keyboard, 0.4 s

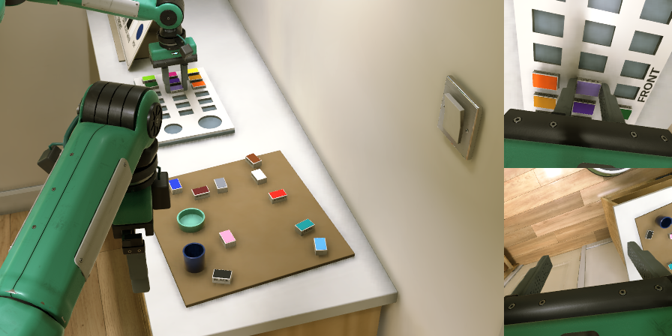R -150 646 651, 0 100 0, -13 0 99, 110. L -201 943 1535, 0 100 -1, -95 0 -30, 33. Camera 974, -1 62 79, 100 1 0

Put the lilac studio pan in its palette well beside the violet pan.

L> z13
